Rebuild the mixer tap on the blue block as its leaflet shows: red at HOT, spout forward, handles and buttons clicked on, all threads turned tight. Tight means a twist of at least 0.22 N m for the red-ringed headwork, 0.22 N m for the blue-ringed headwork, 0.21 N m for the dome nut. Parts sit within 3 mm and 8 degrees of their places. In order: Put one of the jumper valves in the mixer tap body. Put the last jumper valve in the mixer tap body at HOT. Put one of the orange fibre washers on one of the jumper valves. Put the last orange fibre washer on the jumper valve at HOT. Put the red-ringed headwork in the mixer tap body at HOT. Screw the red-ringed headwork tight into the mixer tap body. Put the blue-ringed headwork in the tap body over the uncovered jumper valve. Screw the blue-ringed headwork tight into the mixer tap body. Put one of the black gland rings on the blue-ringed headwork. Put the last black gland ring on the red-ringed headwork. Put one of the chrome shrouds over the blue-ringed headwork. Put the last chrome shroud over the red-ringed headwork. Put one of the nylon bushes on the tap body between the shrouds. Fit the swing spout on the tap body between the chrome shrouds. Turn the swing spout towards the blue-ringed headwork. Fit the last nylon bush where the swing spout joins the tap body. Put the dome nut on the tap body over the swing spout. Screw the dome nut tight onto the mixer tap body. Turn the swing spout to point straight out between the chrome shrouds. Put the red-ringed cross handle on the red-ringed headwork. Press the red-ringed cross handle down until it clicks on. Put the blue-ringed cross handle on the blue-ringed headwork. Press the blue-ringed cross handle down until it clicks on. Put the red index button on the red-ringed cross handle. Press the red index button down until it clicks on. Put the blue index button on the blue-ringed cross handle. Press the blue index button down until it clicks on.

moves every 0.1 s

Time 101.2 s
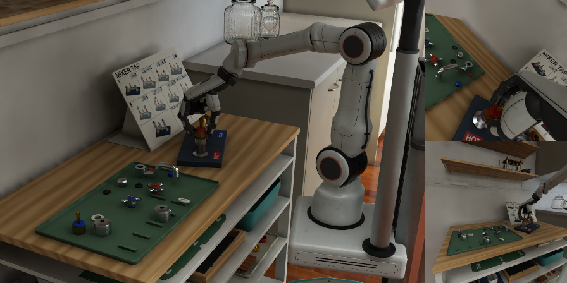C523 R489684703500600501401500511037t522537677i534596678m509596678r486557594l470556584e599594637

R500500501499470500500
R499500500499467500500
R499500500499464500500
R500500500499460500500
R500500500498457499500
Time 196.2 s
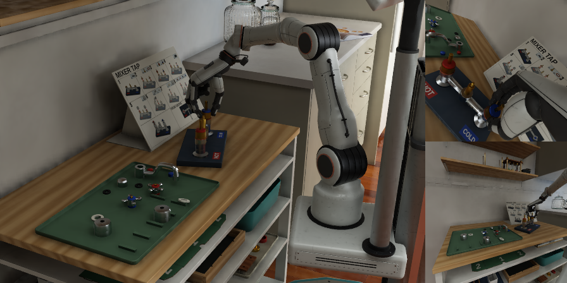C523 R493685748502600498400502492025t521542676i534589678m509588677r486557584l470558576e577601670

R502498499502537501500r500501497l500501497
R502498499502533501500
R502498499502529500500r500502498l500501498
R501498499502527499500
R501498499502525499500
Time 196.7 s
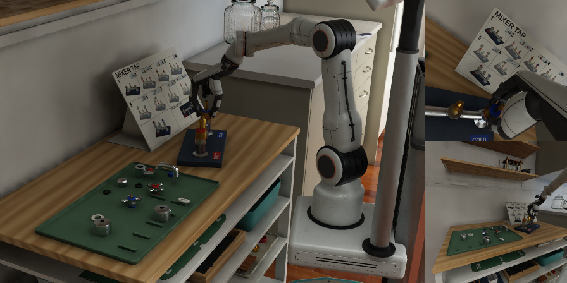C523 R493685748500600499414501551025t521542677i534590678m509588678r486559581l469559573e584596656

R501498499502523500500t503516496i498489497r499502499
R501498499502522500500
R501498500501522499500
R501499500501522499500
R501499500501523499500
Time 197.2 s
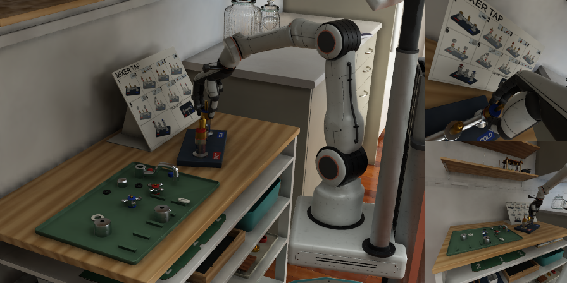C523 R493685748499600500442500582025t522542677i534590678m509588677r485561580l469559572e586595651

R501498499501525499500
R501498500500527499500
R501499500500533499500
R501498500501537499500
R501498500501541499500
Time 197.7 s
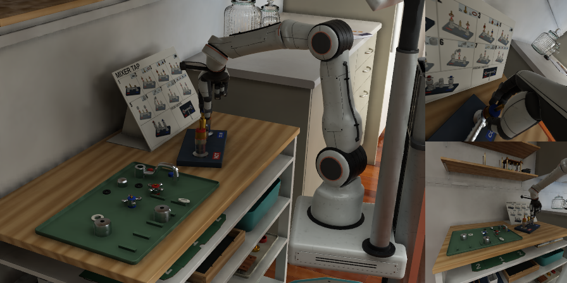C523 R493685748499600500496500600025t522542677i534590678m509587677r485561580l469559572e580596653

R501498500500545499500
R501498500500547499500
R501498500500546498500
R501498500499544498500
R501499500499545499500
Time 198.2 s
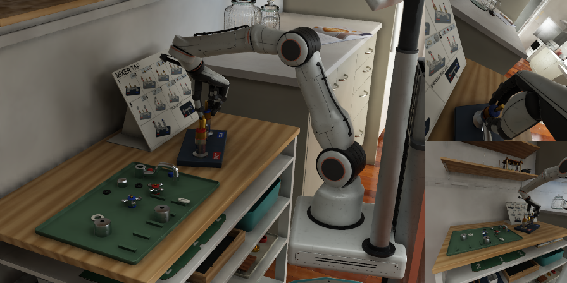C523 R493685747499600502573499568025t521541677i534589678m509586677r485561580l469559572e559605665

R501499500499542500500
R501499500499539500500
R501499500499535499500
R501498500499531499500
R502499500499521500500
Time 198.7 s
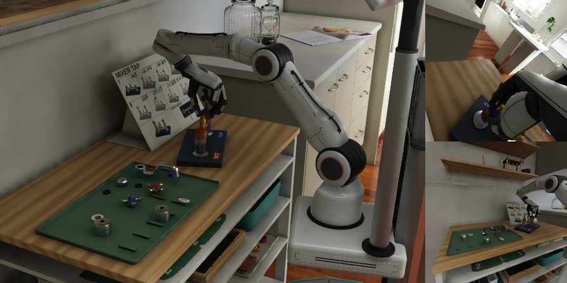C523 R493685747501600502600499504025t521541677i534589678m509586677r485561580l469559572e544620679

R502499500499509501500
hold
hold
Rt503513497i499494498m500497499
Rt501504500i500498500m500499500
R502499500499498500500t500499500i500501500m500501500
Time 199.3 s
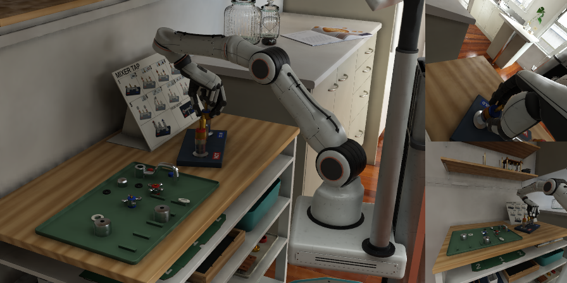C523 R493685747501600502600499496027t520540677i534589679m509587677r485561580l469559572e543622681

R502499500499494500500t500499500i500502500m500502500
R502499500499484500500t500499500i500502500m500502500
R501499500500475500500t500499500i500503500m500503500
R501499499500467501500t500497499i500506500m500506500r500499502l500499502
R501499499500462501500t500498499l501497504
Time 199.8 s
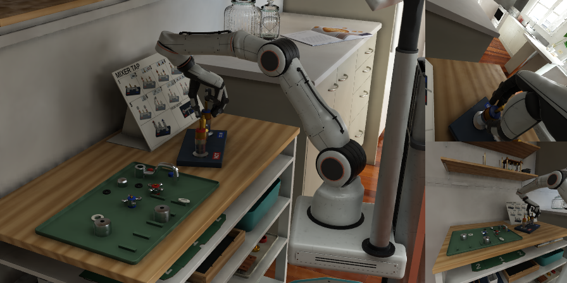C523 R494685748500600501593499537037t520535677i534594678m509593677r486560581l469558574e549614674

R501498499500459501500t501500499i500503500m500504501r500498508l501497508
R501498499500457500500r500499506l501499505
R501498499500455500500t501502500l501500503
R500499499500454501500t500502500r500500503l501500502
R501499499500453502500l500500502
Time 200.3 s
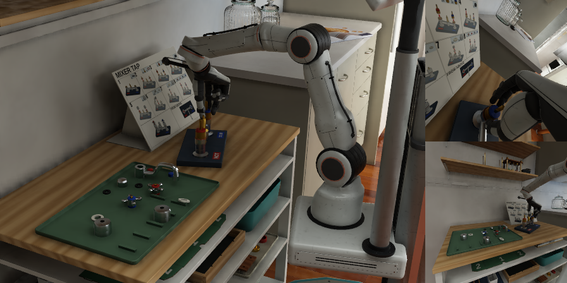C523 R493685748501600500535500594038t521536677i534596678m509595678r486559589l470556581e567600660

R501498499500453502500t500502500r500500503l500500502
R501498499501457502500t500501500r500500503l501500503
R501498500501462502500
R501499500500467501500r500499502
R501499500500471501500l500500501
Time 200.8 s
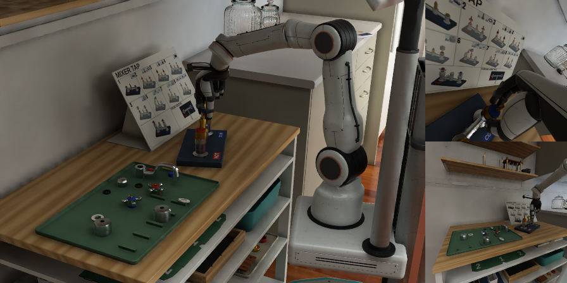C523 R493685748501600500463501593037t521537677i534596678m509595678r486558593l470556584e583595652

R501499500500473502500r500499501
R501498500500476502500
R501499501500478501500
R501499501500478501500
R501499500500478501500
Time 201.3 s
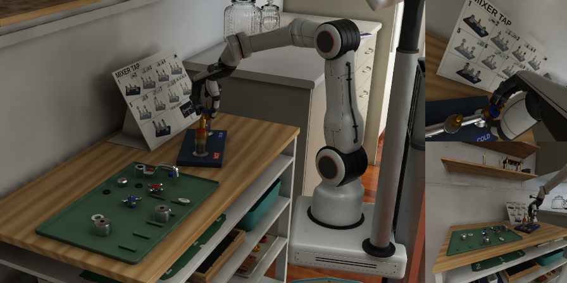C523 R493685748501600501426501568037t521537677i534596678m509595678r486557593l469556585e585595652

R500499500499478501500
R500499500499477501500
R500499500499475502500
R500499500499472502500
R500499501499469501500
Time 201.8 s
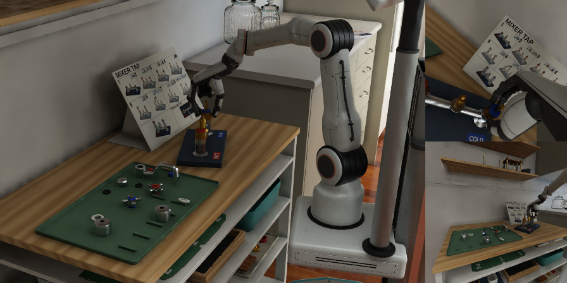C523 R493685748501600501404501527037t521537677i534596678m509595678r486557593l469556585e583596659

R500499500499467501500
R499499500499463501500
R500500500499459500500
R500500500498457500500
R500500500498455500500
